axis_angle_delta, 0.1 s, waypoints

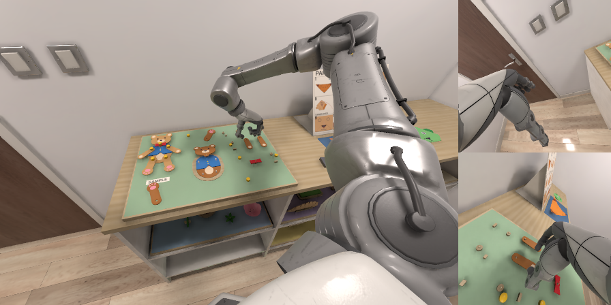R 547 -450 69, 0 0 -100, -40 -92 0, 25, tips 15 21 124, 17 77 124, 6 47 80, -11 43 71. L 564 368 335, 0 0 -100, -100 0 0, 104, tips 9 10 133, 25 -112 135, 6 -113 135, -11 -113 131. Base. Head -35 42. Camera 123 -48 499, 61 -43 -67, -57 -82 0

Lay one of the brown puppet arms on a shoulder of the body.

right position: -0.1 0.0 -0.2; rotation: -0.94 0.16 -0.29 0.1; gripper: 2.3; thumb: 0.1 0.1 -0.2; index: 0.0 -0.1 0.0; middle: 0.0 0.0 0.0; ring: 0.0 0.0 0.0
left position: 0.0 0.0 0.0; rotation: 0.50 -0.79 0.36 0.1
base: 0.0 0.0 0.0
head: 0.7 -0.1
